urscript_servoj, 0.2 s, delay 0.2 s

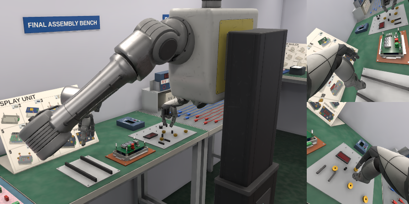R joints 1 56 -54 131 -7 -64 71, 424 -252 871, 5 1 -100, 100 8 5, 8, tips 16 33 134, 16 67 135, 7 47 80, -11 43 71. L joints 20 52 -47 125 41 -57 13, 506 179 910, 0 0 -100, -64 77 0, 84, tips 11 -1 133, 26 -101 135, 7 -101 135, -11 -43 71. Torso joints 845. Base. Camera -497 898 1418, 64 -72 -28, -75 -66 0
servoj([0.0262, 0.9822, -0.9410, 2.2872, -0.1168, -1.1215, 1.2336]) # right
rq_move(236) # right
set_thumb([0.016, 0.033, 0.134]) # right
set_index([0.016, 0.067, 0.135]) # right
set_middle([0.007, 0.047, 0.080]) # right
set_ring([-0.011, 0.043, 0.071]) # right
servoj([0.3497, 0.9107, -0.8205, 2.1840, 0.7134, -0.9925, 0.2323]) # left
rq_move(49) # left
set_thumb([0.011, -0.001, 0.133]) # left
set_index([0.026, -0.101, 0.135]) # left
set_middle([0.007, -0.101, 0.135]) # left
set_ring([-0.011, -0.043, 0.071]) # left
set_torso([0.845])
set_base([0.000, 0.000, 0.0000])

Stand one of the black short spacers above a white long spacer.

servoj([-0.0323, 1.0182, -0.8727, 2.2337, -0.1184, -1.0609, 1.2797]) # right
set_thumb([0.015, 0.034, 0.134]) # right
set_index([0.016, 0.068, 0.135]) # right
set_middle([0.007, 0.047, 0.079]) # right
set_ring([-0.011, -0.043, 0.072]) # left
set_base([0.000, 0.000, -0.0002])
